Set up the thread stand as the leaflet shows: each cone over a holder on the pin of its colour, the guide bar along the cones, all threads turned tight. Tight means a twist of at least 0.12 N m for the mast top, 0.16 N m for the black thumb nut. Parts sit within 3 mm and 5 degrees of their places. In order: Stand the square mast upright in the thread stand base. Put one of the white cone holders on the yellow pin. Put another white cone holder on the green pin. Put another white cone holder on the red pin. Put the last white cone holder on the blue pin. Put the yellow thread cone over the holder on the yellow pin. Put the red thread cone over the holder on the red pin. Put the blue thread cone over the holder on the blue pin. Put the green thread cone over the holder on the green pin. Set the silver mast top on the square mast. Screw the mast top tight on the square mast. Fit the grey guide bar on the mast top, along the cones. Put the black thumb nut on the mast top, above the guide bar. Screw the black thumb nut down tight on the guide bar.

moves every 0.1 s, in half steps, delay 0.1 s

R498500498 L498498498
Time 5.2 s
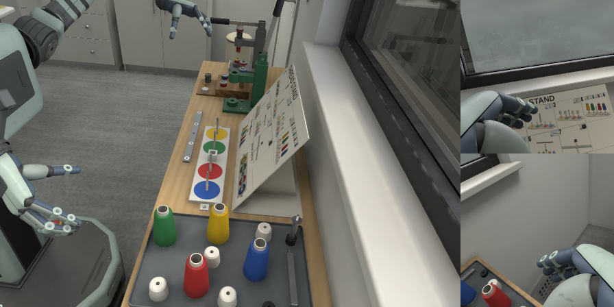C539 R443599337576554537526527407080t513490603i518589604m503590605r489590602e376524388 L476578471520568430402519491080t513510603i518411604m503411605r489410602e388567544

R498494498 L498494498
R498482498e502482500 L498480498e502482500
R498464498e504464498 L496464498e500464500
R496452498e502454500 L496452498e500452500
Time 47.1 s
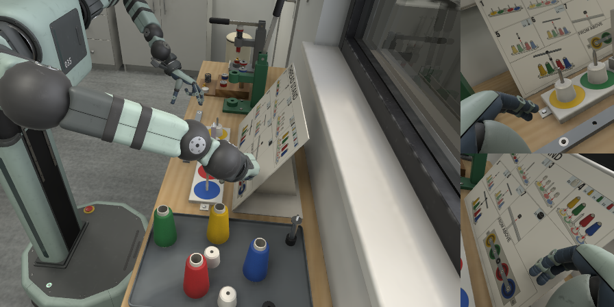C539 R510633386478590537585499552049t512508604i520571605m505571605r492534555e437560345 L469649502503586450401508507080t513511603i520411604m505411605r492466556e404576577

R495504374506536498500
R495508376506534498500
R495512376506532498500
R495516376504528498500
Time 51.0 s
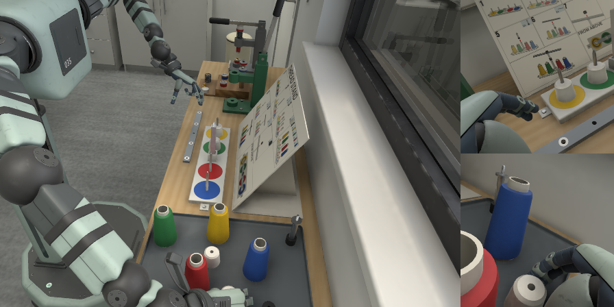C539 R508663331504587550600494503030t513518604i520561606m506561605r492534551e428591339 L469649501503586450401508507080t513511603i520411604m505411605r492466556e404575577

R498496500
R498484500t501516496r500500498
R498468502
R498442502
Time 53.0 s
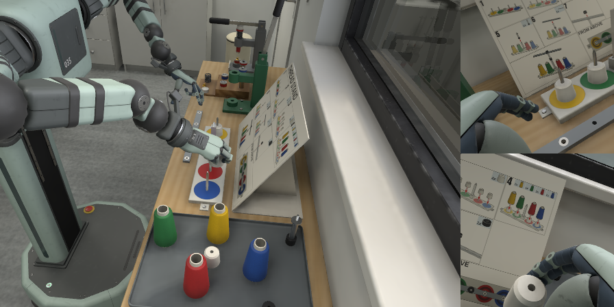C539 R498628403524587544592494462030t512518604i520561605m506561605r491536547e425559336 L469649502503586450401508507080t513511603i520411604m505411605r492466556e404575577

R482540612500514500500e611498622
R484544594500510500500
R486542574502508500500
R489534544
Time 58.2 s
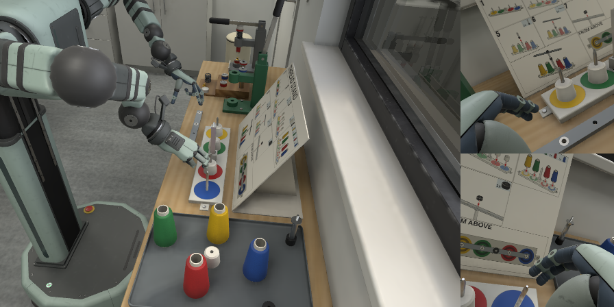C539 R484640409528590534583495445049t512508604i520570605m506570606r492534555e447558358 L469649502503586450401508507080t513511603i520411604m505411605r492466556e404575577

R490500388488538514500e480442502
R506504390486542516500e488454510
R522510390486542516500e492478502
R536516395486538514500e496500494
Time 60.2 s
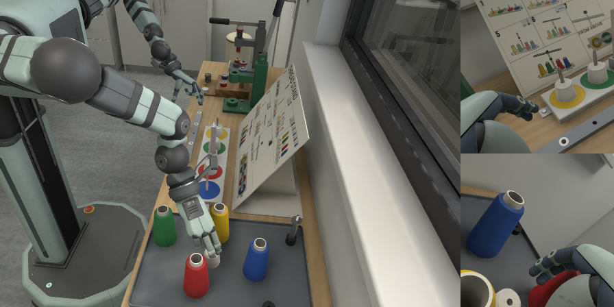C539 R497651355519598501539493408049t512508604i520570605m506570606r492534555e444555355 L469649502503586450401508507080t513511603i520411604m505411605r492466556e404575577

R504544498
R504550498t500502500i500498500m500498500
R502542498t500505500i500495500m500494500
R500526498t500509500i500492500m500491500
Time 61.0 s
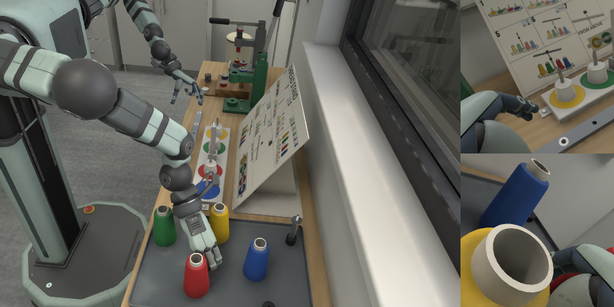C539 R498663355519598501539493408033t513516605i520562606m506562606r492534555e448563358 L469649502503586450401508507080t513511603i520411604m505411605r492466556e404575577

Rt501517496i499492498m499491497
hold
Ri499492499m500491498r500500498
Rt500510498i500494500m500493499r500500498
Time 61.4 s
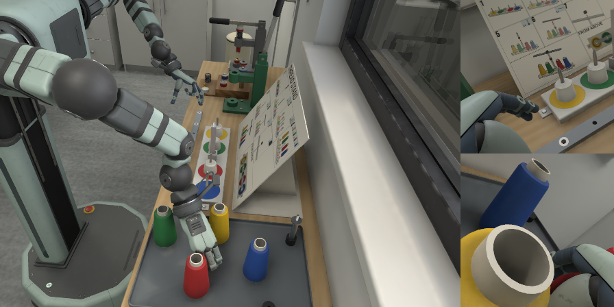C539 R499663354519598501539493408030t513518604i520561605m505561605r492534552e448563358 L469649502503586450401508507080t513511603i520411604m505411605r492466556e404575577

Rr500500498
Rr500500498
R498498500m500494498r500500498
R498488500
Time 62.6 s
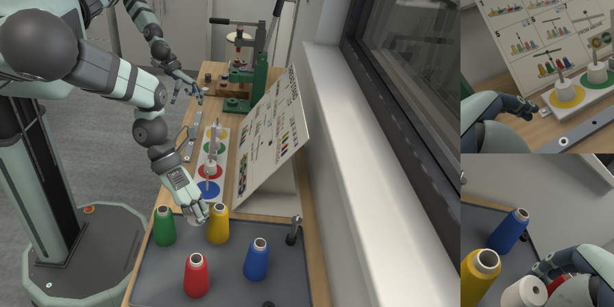C539 R488637367518598505558493419030t512518604i520561605m505561605r491535548e438546353 L469649502503586450401508507080t513511603i520411604m505411605r492466556e404575577

R460456595500460500500t502516496i499492498e499462528
R482476602500462500500t501514497i499494499m499493498e519476546
R504496606500464500500t501512498i499495499m499494499e535492559
R528518601500470502500t501511498e547514561
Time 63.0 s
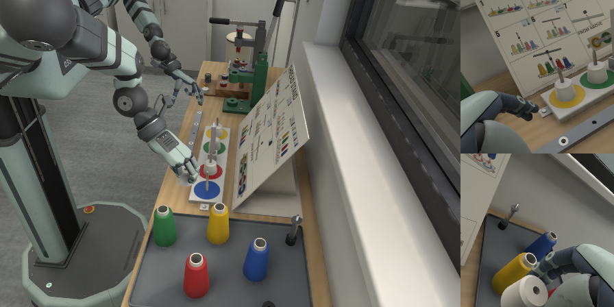C539 R482630388517598510578493438030t512518604i520560605m505561605r491536547e438537359 L469649502503586450401508507080t513511603i520411604m505411605r492466556e404575577

R544534591500476500500
R544542571502482500500
R537542551502488500500t501513497i499494499
R523534529502492498500t501515497i499493499m500493498
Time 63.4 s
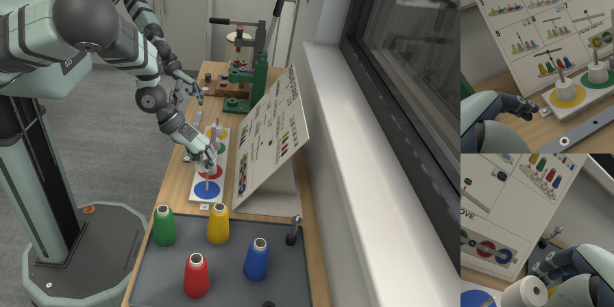C539 R491637406514598512587493452030t513517604i520561605m505561605r491536547e448542371 L470650502503586450401507507080t513511603i520411604m505411605r492466556e404575577

R510522512500494498500t501513497i499494499
R500510502500498500500t501511498i500495499m500494498
R498502500
hold
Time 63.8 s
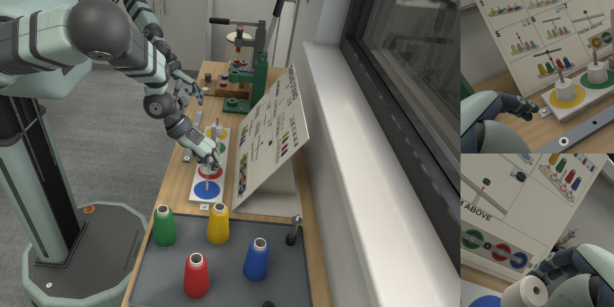C539 R493641409514598512589493455030t513518604i520561605m505561605r491536547e451546375 L469649502503586450401508507080t513511603i520411604m505411605r492466556e404575577

hold
R498500496502500500500
R498504496504500500500
R496514496
R498526498
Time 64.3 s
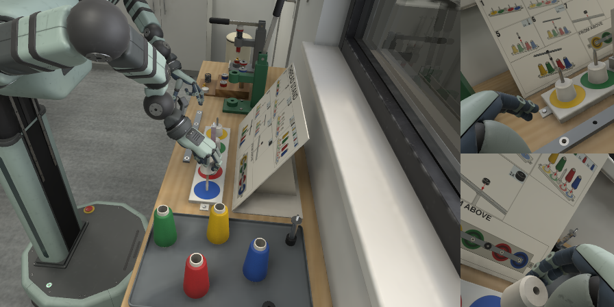C539 R493642409514598514589494455030t513517604i520560605m505561605r491536547e451547373 L469649502503586450401508507080t513511603i520411604m505411605r492466556e404575577

R498544498
R498558498
R498560498
R498554498e512544504
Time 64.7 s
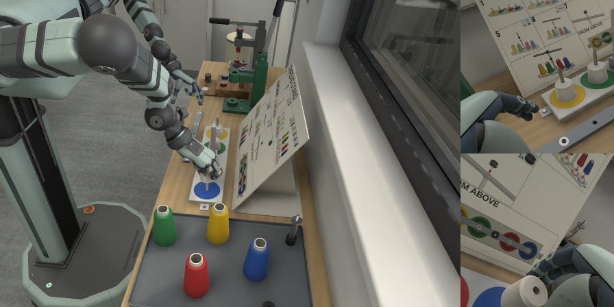C539 R493651409514598514589494455030t513517604i520560605m505561605r491536547e454553375 L469649502503586450401508507080t513511603i520411604m505411605r492466556e404575577

R498538500500500500500e508536502
R498522500t500509499i499496500m500496499
R498510500t500503500i500499500m500499500
Rt500499500i500501500m500501500
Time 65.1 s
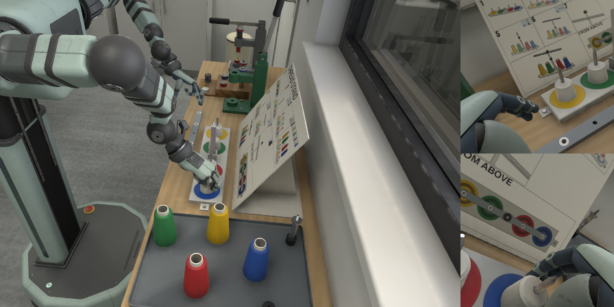C539 R493660409513598514589494455030t513517604i520561605m505561605r491536547e455561376 L469649502503586450401508507080t513511603i520411604m505411605r492466556e404576577

hold
Rt500499500i500501500m500501500
Rt500499500i500501500m500501500
Rt500497500i500503500m500503500
Rt500494500i500506500m500507500r500499502
Rt500493500i500507500m500507500r500498505
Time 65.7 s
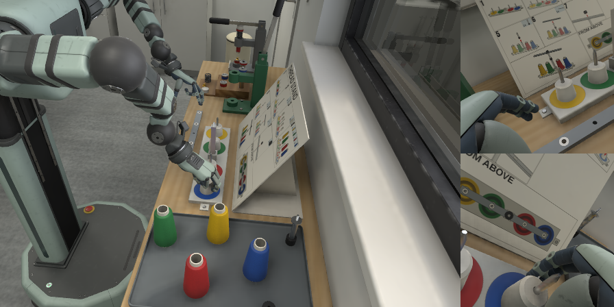C539 R493660409513598514589494455035t512515605i520563605m505563606r491536547e456561376 L469649502503586450401508507080t513511603i520411604m505411605r492466556e404576577

Ri500506500r501498506
Rr501499505
Rr500500504
hold
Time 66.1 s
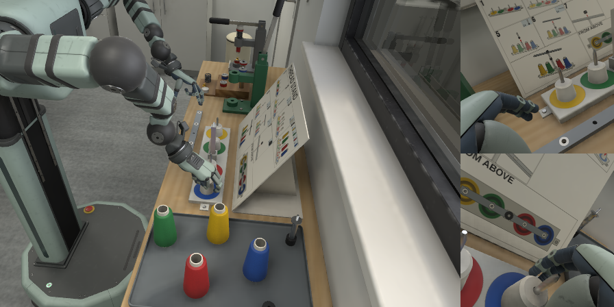C539 R493660409513598514589494455049t512508605i520570605m505570606r492534553e456561376 L469649502503586450401508507080t513511603i520411604m505411605r492466556e404576577

hold
R498498498r500500501
R498488498e500490498 L498488498e506484498
R498472498e500474500 L498472498e506468498
R496460498e500462500 L498458500e504458500
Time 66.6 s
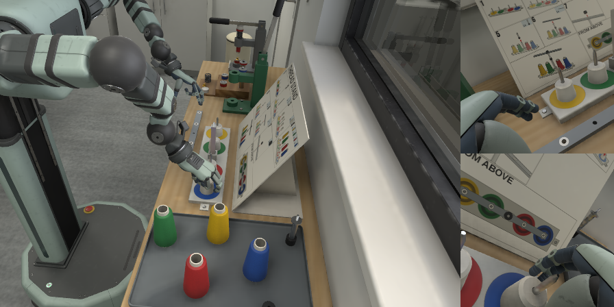C539 R493660409513598514589494455049t512508605i520570605m505570606r491534555e455560375 L469649502503586450401507507080t513511603i520411604m505411605r492466556e404575577

R496458498e500460500 L498454500e502456500
R498464500e500464500 L496462500e506458498
R498478500 L496478498e508470498
hold
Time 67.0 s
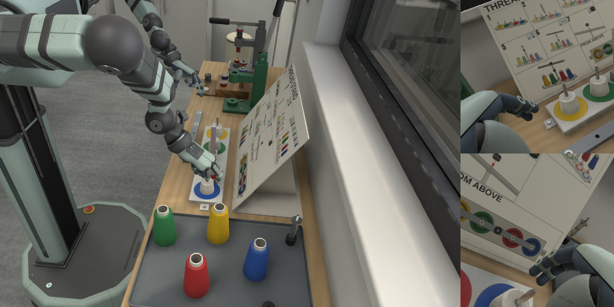C539 R493651409514598514589494455049t512508605i520570605m505570606r491534556e455552375 L469640502503586450401508507080t513511603i520411604m505411605r492466556e404567577

hold
hold
hold
R498496498 L498496500
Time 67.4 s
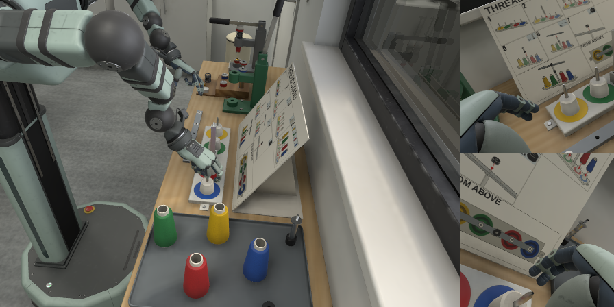C539 R493650409513598514589494455049t512508605i520570605m505570606r491534556e456551376 L469639502503586450401507507080t513511603i520411604m505411605r492466556e404565577

R498484496
R498470494502504498500t500498500i500502500m500502500
R498450478506510496500t500495500i500505500m500506500
R497436454508518492500
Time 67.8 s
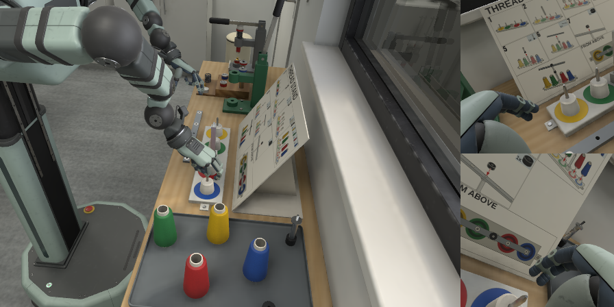C539 R493647408514598514588494454050t512508605i520571605m505570606r491534556e455549375 L469639502503586450401508507080t513511603i520411604m505411605r492466556e404566577

R496442422514530486500
R496458396520540482500
R499478382522546478500
R501496380522546478500e444522411
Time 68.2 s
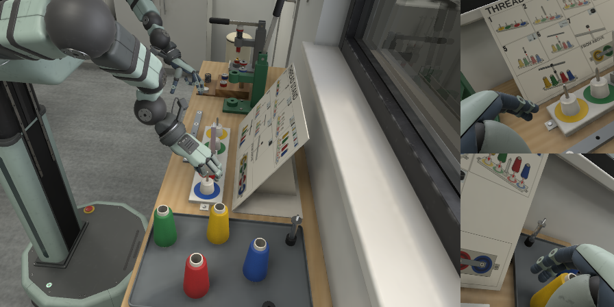C539 R493636394527594520576492436059t512503605i520575605m505576606r491534556e447542362 L469639502503586450401508507080t513511603i520411604m505411605r492466556e404566577

R502510394516536484500e444528421
R504518414510524490500
R507520446506514494500
R507518472502506496500
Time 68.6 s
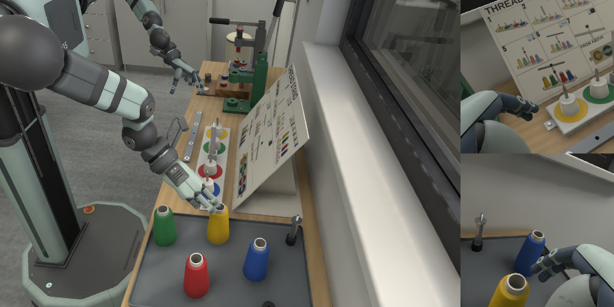C539 R494637371543587522555494417059t512503605i520575605m505576606r491534556e435546345 L469639502503586450401507507080t513511603i520411604m505411605r492466556e404566577

R504510490500502498500
hold
hold
hold
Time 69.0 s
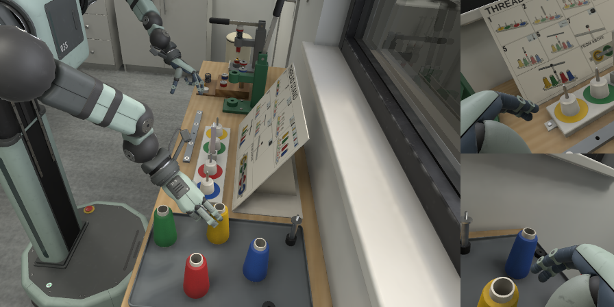C539 R496640368545586522553494415059t512503605i520575605m505576606r491534556e434548343 L469639502503586450401508507080t513511603i520411604m505411605r492466556e404566577

hold
R504512506502500500500
R512526512
R520540514
R524546515t500501500i500499500m500498500
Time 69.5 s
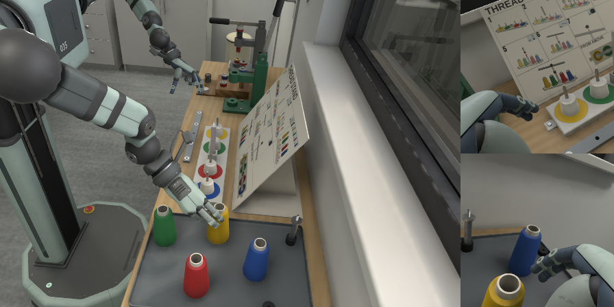C539 R497642369545586522553495415059t512503605i520575605m505576606r491534556e436550345 L469639502503586450401508507080t513511603i520411604m505411605r492466556e404566577

R518538512t500505500i500495500m500495500
R510524508t500508500i500492500m500492500
R502510502t500511500i500489500m500490500
Rt500511500i500489500m500489500
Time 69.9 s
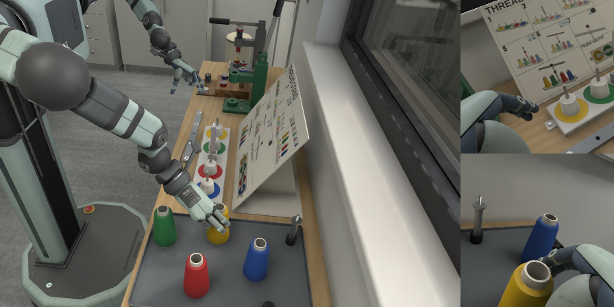C539 R501651372545586522553494415052t512507605i520571605m505572606r491534556e442555350 L469639502503586450401507507080t513511603i520411604m505411605r492466556e404566577

Rt501502500i500499500m500498500
R498500500t501507499i499498500m500497499r500500498
Rt501515498i499495499m500495498
Rt501517497i499493499m500493498r500500497
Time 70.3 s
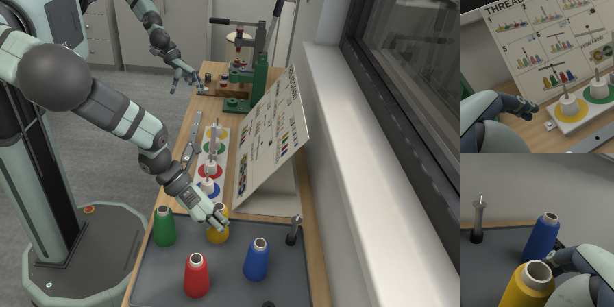C539 R501651372545586522553494415041t513512605i520566606m505566606r491534555e442555350 L469639502503586450401508507080t513511603i520411604m505411605r492466556e404566577

Rt501518496i499490498m500490497
Ri499490498r500500498
Rm500490498r500500498
Rr500500498
R498496500
R500484500t500518497r500500498
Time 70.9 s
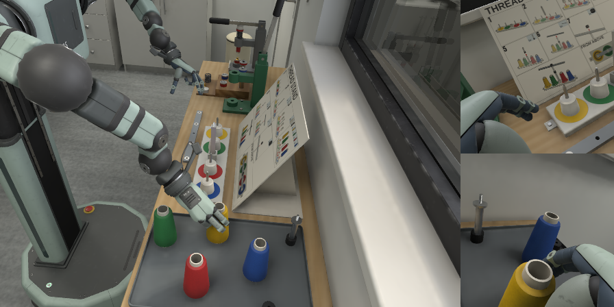C539 R501651372545586522553494415039t513513604i520564605m505565605r491534551e442555350 L469639502503586450401508507080t513511603i520411604m505411605r492466556e404566577

R502470504500498500500
R507452524500492500500
R515438548500486500500r500501498
R524438577500480500500
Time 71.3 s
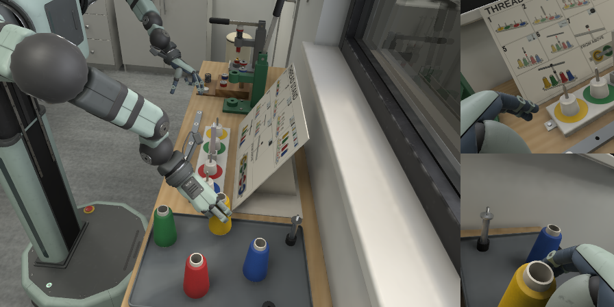C539 R503643375544586524556495417039t511513604i520564605m505565605r491534549e442552350 L469639502503586450401508507080t513511603i520411604m505411605r492466556e404566577

R532444597500474498500
R532452611500468498500e525480543
R526460613500462500500t502518497r500501499
R520466614500456500500
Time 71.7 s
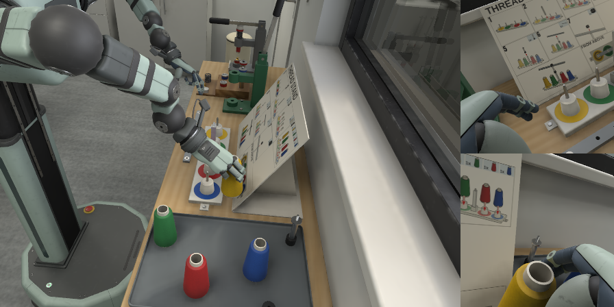C539 R509633397539586533572494431039t511513604i520564605m505565605r491535548e446545357 L469639502503586450401508507080t513511603i520411604m505411605r492466556e404566577

R515468616500452500500
R505474618500448500500
R499478620502446498500
R493482620502446498500
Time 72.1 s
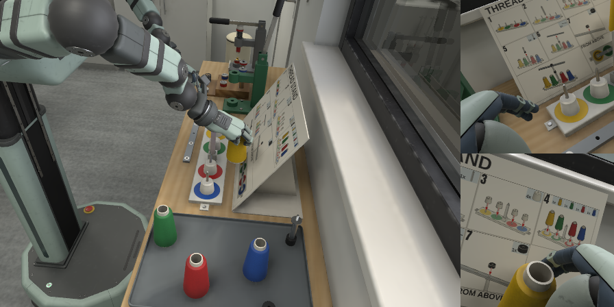C539 R512627423524587544592494461039t512513604i520564605m505565605r491536547e449541366 L469639502503586450401508507080t513511603i520411604m505411605r492466556e404566577

R485484618502448500500e517504538
R475488617500454500500e519508546
R469492617500460500500
R463496615502466500500 L498498498
